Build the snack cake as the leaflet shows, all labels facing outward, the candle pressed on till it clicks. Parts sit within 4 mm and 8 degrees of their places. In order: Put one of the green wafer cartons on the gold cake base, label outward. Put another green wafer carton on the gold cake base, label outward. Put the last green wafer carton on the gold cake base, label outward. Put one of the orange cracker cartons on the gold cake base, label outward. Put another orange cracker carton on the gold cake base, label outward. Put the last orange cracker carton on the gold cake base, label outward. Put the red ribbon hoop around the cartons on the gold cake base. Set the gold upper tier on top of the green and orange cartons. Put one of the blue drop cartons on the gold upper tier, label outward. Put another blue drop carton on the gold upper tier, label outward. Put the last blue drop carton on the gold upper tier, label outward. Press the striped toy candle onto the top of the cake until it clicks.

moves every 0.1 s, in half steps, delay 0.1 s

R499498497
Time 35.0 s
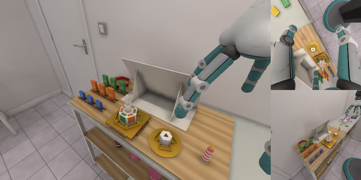C534 R542534288500600500413500550158t500410647i585472647m553573647r447573647l415472647e482411231

B501502500
B504508500
B508517500
B511526500
B514534499
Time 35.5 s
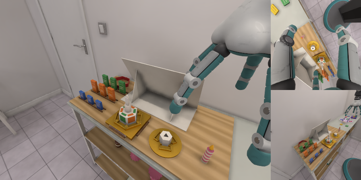C534 R539534291500600500413500550158t500410647i585472647m553573647r447573647l415472647e480411234

B518541499
B521547499
B523552499
B524556499
B526559500
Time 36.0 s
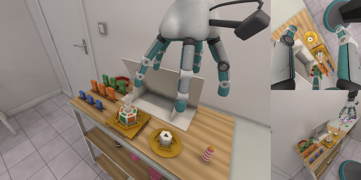C534 R523534314500600500413500550158t500410647i585472647m553573647r447573647l415472647e465411255

B527561500
B527562499
B527561499
B527560499
B525557499
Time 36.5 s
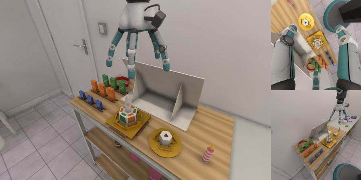C534 R501534344500600500414500550158t500410647i585472647m553573647r447573647l415472647e443411285

B523554499
B521549499
B519543499
B516536500
B513529500
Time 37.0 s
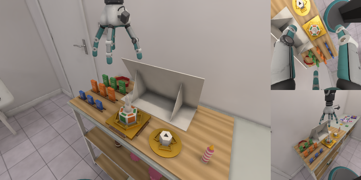C534 R484534366500600500414500551158t500410647i585472647m553573647r447573647l415472647e425411310

B509521500
B505512500
hold
hold
hold
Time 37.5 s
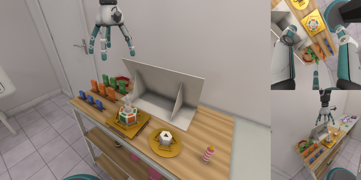C534 R478534375500600500414500551158t500410647i585472647m553573647r447573647l415472647e419411318

hold
hold
hold
hold
hold
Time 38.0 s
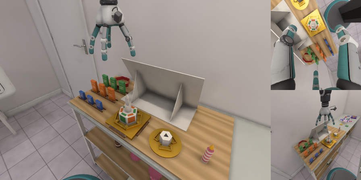C534 R479534374500600500414500551158t500410647i585472647m553573647r447573647l415472647e419411318

hold
Ri505498498l495498498
Ri514496493l486496493
Ri518494490l482494490
Ri520494486l480494486
Ri515495488l485495488
hold
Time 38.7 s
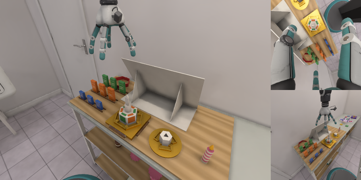C534 R479534374500600500414500551158t500410647i601467639m553573647r447573647l399467639e419411318

hold
hold
R497490505t500502500m499498500r501498500
R495480516t500505500m497496500r503496500
R489468536t500508500m495493500r505493500
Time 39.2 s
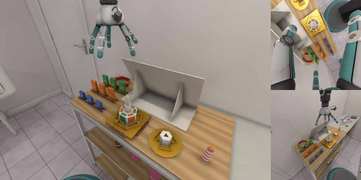C534 R478533375500600500414500551158t500411647i612463629m552572647r448572647l388464629e418411318

R480460556t500510500m494492500r506492500
R468462577t500510500m494492500r506492500
R458470590t500508500m494492500r506492500
R447486592t500506500m494492500r506492500
R439502589t500505500m494491500r506491500
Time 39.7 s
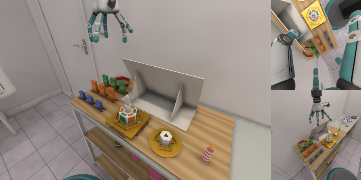C534 R471524393500600499414500551133t500425647i612463629m544560647r456560647l388463629e417411323

R435520584t500506500m494491500r506491500
R436532580502504501500t500507500m494491500r506491500
R443544572502524501500t500508500m493491500r507491500
R451554564502546501500t500508500m493491500r507491500
R461562551503558499500t500508500m493491500r507491500
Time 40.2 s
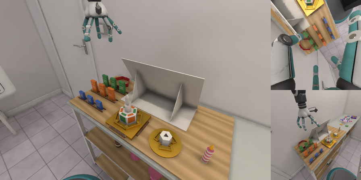C534 R454531416500600499418501557105t500435647i612463629m534547647r466547647l388463629e416417337

R471568543503564499500t500508500m493491500r507491500
R483572537502568501500t500508500m493491500r507491500
R494576532502568501500t500509500m493490500r507490500
R501580527502566501500t500510500m493490500r507490500
R509582523503566499500t500510500m497495500r503495500
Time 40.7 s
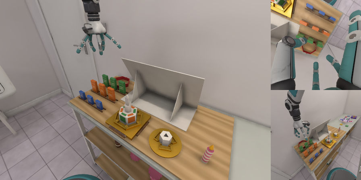C534 R447551429500600499466501594073t500449647i612463629m524533647r476533647l388463629e418428353

R518582517501568498500t500511499m497495499r503495499
R524580511500568500500t500511499m498497499r502497499
R529580507502566501500t500508500m499499500r501499500
R533578505503564499500t500506498i499500502m495494498r505494498l501500502
R535574501501554498500t500500501i501500500m499499500r501499500l499500500
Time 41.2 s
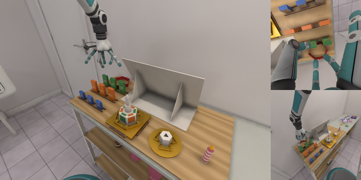C534 R451572434500600499523501597051t500464646i612463629m519526646r481526646l388463629e424443365

R534566499501540498500t500502500
R524548497502522501500t500505499i499500501m498497499r502497499l501500501
R514528497t500514495i496501503m493491496r507491496l504501503
R507510497501500498500t500499500i500500499m501501500r499501500l500500499
Rt500496502i501500499m503504502r497504502l499500499
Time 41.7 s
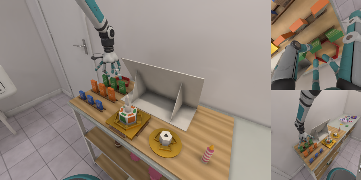C534 R459590435499600500558501582041t500470645i612463630m516523646r484522646l388463630e430455370

hold
Rr498503501
hold
hold
R501496496
R502496494
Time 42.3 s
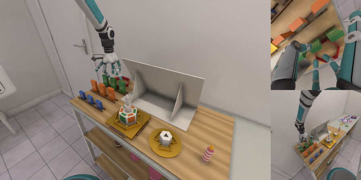C534 R459590435500600500557500582046t500469646i612464629m518524647r482525647l388464629e430455370

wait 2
R501498498
hold
R501502498t500503500m498497500r502497500
R501512498t500505500m497496500r503496500
R501526498500502500500m497496500r503496500
